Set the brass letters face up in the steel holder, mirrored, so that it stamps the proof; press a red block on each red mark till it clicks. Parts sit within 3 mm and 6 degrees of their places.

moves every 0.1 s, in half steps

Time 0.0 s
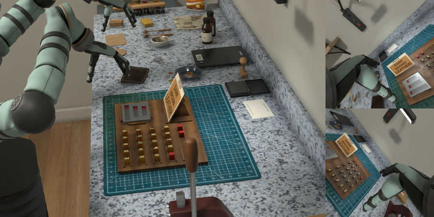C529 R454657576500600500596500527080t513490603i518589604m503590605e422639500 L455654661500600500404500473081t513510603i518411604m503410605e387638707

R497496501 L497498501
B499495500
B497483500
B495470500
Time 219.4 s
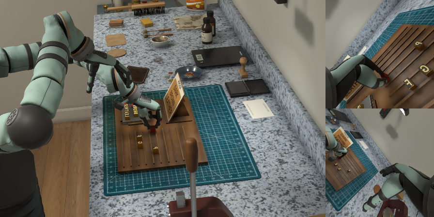C529 R456657561500600500596500527080t513490603i518589604m503590605e423639485 L478728626502600502401502489004t513472604i513449605m506463553e407681682

L497506501
L497500501
hold
hold
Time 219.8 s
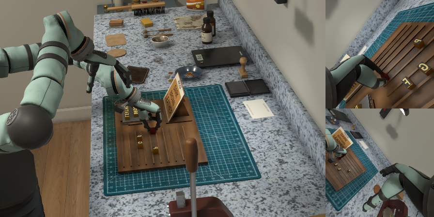C529 R456657561500600500596500527080t513490603i518589604m503590605e423639485 L478729626503600503401503489004t513472604i513449605m506463553e407681682

Lt501494498i501506498
Lt499500500i500501500
Lt500501500i500499500
Lt500501500i500498500
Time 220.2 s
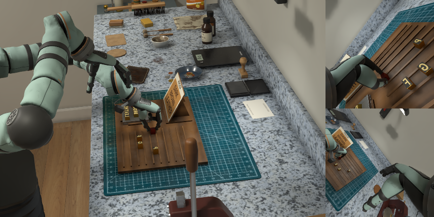C529 R456657561500600500596500527080t513490603i518589604m503590605e423639485 L478729626503600503401503489006t512474604i513448605m506463553e407681682

Lt500501500i500498500
hold
L497490501
L497476501
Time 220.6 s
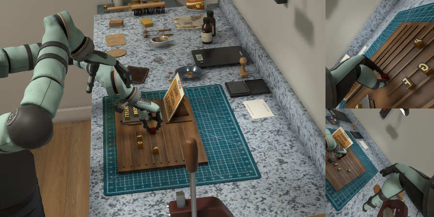C529 R456657561500600500596500527080t513490603i518589604m503590605e423639485 L478729626503600503401503489008t512475604i513446605m506463553e407681682

L496468507t501501500m500501503
L494468515i500499500m500500505
L488474533499500502500t501502500m500501505
L483484559498502503500t500501500m500500502
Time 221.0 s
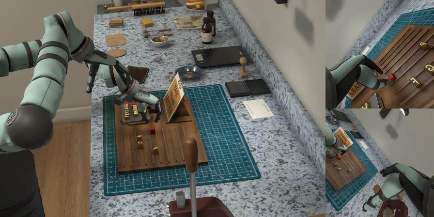C529 R456657561500600500596500527080t513490603i518589604m503590605e423639485 L477723629503600503401503489009t513476604i513445605m506463557e406678685

L477492577496502502500t500501500m500500502e459492555
L475496585
L478498584498500503500
L477500581498502503500m499500502
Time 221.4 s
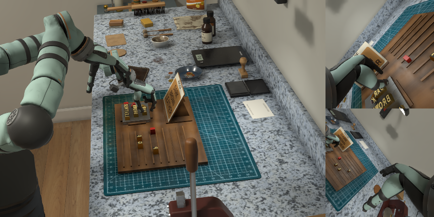C529 R456657561500600500596500527080t513490603i518589604m503590605e423639485 L473722647501600501401501490010t513476604i513445605m506464559e396676697

L480502567
L486502545m500500502
L492500526m500500502
hold
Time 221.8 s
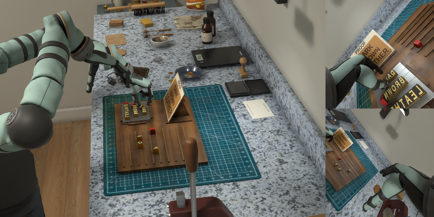C529 R456657561500600500596500527080t513490603i518589604m503590605e423639485 L470723658500600500400500491010t513476604i513445605m505464561e389677704

hold
L498496499
hold
L498500499
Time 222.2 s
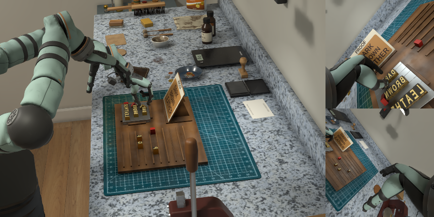C529 R456657561500600500596500527080t513490603i518589604m503590605e423639485 L470723658500600500400500490009t513476604i513445605m505464562e389677704

L498510499
L498514499499498502500
L498512499
L498510499500500500500
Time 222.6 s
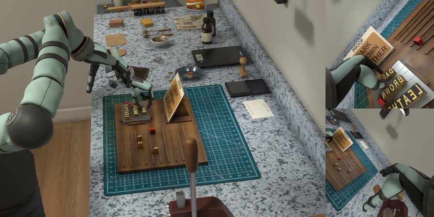C529 R456657561500600500596500527080t513490603i518589604m503590605e423639485 L470727658499600500401499490009t513476604i513445605m505464562e389678703

L497508498
hold
hold
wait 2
Lt500499500i500502500
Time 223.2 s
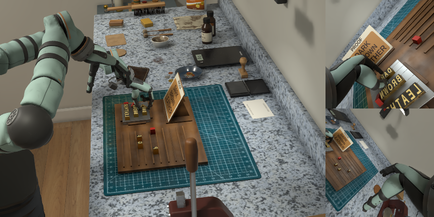C529 R456657561500600500596500527080t513490603i518589604m503590605e423639485 L470728658500600500401500490009t513476604i513445605m505464562e389679703

Lt500496500i500504500
Li500504500
Lt500496500i500504500
Lt499500500i500501500
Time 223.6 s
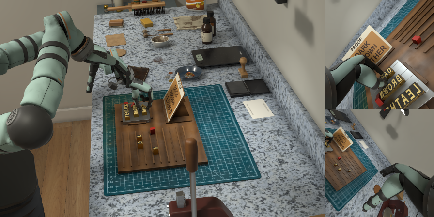C529 R456657561500600500596500527080t513490603i518589604m503590605e423639485 L470728658500600500401500490006t513474604i513448606m505464562e389679703

Lt500495498i501505498
Lt501490497i502510497m500500498
Lt501487496i502513496m500500497
hold
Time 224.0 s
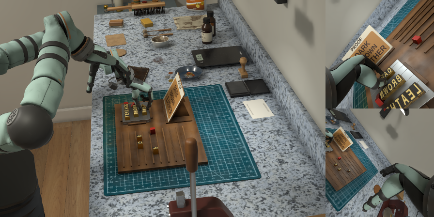C529 R456657561500600500596500527080t513490603i518589604m503590605e423639485 L470728658500600500401500490004t513473604i514449605m505464560e389679703

L498492499t501487496m500500497
L498486499
L497480501m500500497
L498472499i502512495
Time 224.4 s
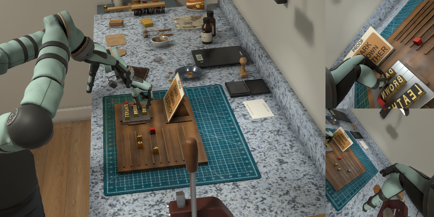C529 R456657561500600500596500527080t513490603i518589604m503590605e423639485 L470725658500600500401500490004t513473604i513449605m505464557e389678703

L498468495
L496468486t502487496m500500498
L494478469
L493490452
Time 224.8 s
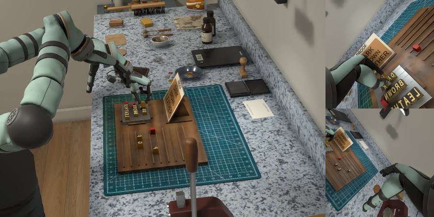C529 R456657561500600500596500527080t513490603i518589604m503590605e423639485 L470720654500600500401500490004t513473604i513450605m505463555e390675702

L493496436i502512496m500499498
L491496426
L492498422
L491500423
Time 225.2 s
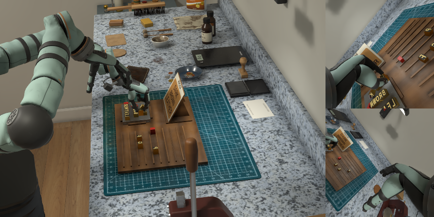C529 R456657561500600500596500527080t513490603i518589604m503590605e423639485 L468720639500600500401500490004t513473604i514449605m505463553e398675695

L491506431
L492514440
L494518458
L493520475
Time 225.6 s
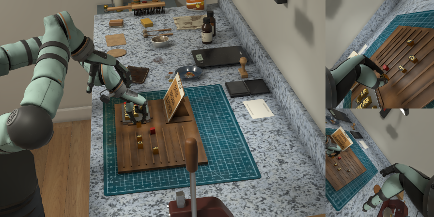C529 R456657561500600500596500527080t513490603i518589604m503590605e423639485 L467723626499600500401500490004t513473604i514449605m505462553e404676688

L495512488
hold
hold
hold
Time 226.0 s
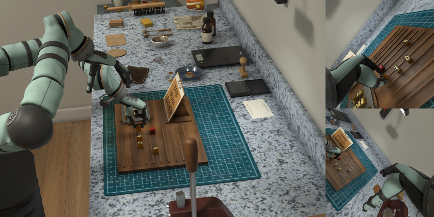C529 R456657561500600500596500527080t513490603i518589604m503590605e423639485 L467725624500600500401500490004t513473604i514449605m505462553e405677687

L498506499501500498500
L497516498503498499500
L497516498
L497508501
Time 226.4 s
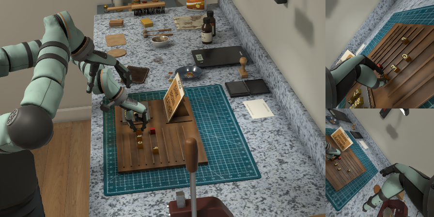C529 R456657561500600500596500527080t513490603i518589604m503590605e423639485 L467729624500600501401500489004t513473604i514449605m505462553e405679686

hold
L497498501
hold
hold
Lt502490497i501509497
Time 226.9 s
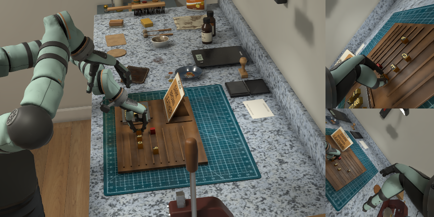C529 R456657561500600500596500527080t513490603i518589604m503590605e423639485 L467729624500600501401500489004t513473604i514449605m505462553e405679686

Lt501497499i500503499
Lt500501500i500499500
Li500499500
Lt499502500i500498500
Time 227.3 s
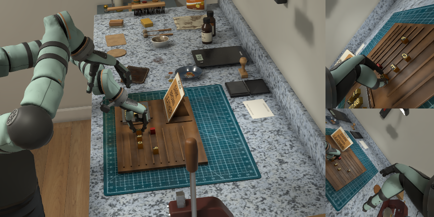C529 R456657561500600500596500527080t513490603i518589604m503590605e423639485 L467729624500600501401500489007t513474604i514447605m505462553e405679686

Lt500502500
hold
Li500499500m500500501
L497494501m500501505
L497484501498502499500m500502506
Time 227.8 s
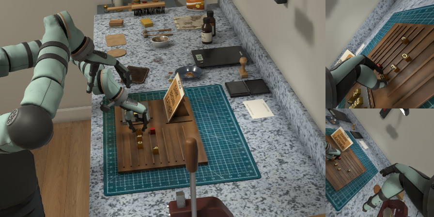C529 R456657561500600500596500527080t513490603i518589604m503590605e423639485 L467728624500600501401500489009t513476604i514446605m505463556e405679686

L497474501498504499500i499499500
L496474502505516496500m500501503
L495476504509528492500m500500502
L497478510512532491500t500501500m500500502
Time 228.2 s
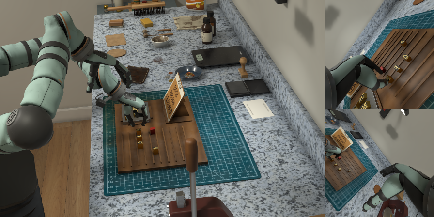C529 R456657561500600500596500527080t513490603i518589604m503590605e423639485 L467723625505600505400504504009t513476604i513445605m505465560e404677688

L496480516513532489500
L495488520513532489500
L495496525513532489500m500499501e475500527
L497498530513532489500
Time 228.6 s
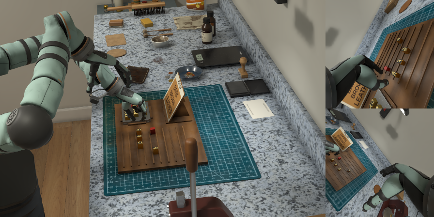C529 R456657561500600500596500527080t513490603i518589604m503590605e423639485 L467721630515598513405511529010t513477604i513445605m505464561e399677694

L496498535513534489500m500499501
L495498536512534491500m500499501
L496498539512532491500
L497498542513532489500
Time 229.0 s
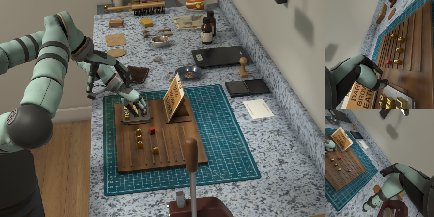C529 R456657561500600500596500527080t513490603i518589604m503590605e423639485 L467722638527595517416514553010t513477604i513445605m506463562e392677701

L496498544513532489500
L496498544513532489500
L498498545513532489500
L496498544512532491500
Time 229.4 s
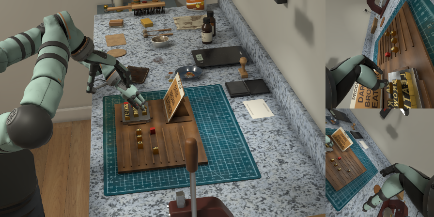C529 R456657561500600500596500527080t513490603i518589604m503590605e423639485 L467722648539590518433514573010t513477604i513445605m506463562e383676707

L497498542512532491500
L498498540513532489500
L498498536513534489500
L497498530513534489500
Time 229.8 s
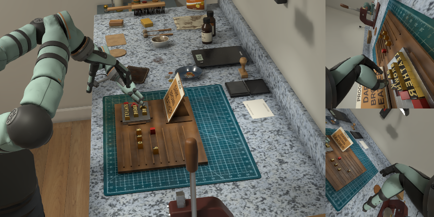C529 R456657561500600500596500527080t513490603i518589604m503590605e423639485 L467722656550585515455511589010t513477604i513445605m506463562e377673711

L496498528513532489500
L496502523513532489500
L496508519515534490500
L498510512515534490500
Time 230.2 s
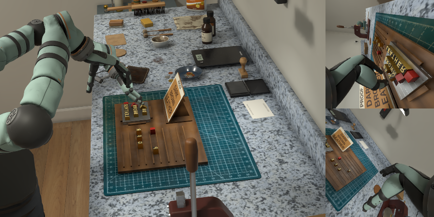C529 R456657561500600500596500527080t513490603i518589604m503590605e423639485 L467723661560580510479504598010t513477604i513445605m506463562e374674712

L498506508513530489500
L496502502508518493500
hold
L498496499501502498500
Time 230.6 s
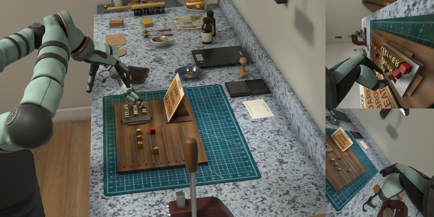C529 R456657561500600500596500527080t513490603i518589604m503590605e423639485 L467724661564577506490500600010t513477604i513445605m506463562e374678713

hold
L498498499500500500500
hold
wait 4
L498502499t500499500i500502500
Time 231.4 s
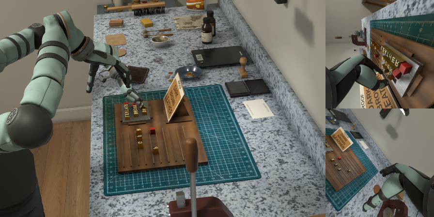C529 R456657561500600500596500527080t513490603i518589604m503590605e423639485 L467724661564577506490500600010t513477604i513445605m506463562e374678713

L498508499t500494499i501506499m500500499
L498510499t500499500i500502500m499500500
L498508499t500494499i501506499m500500499
L498506499t500502501i500498501m500500501
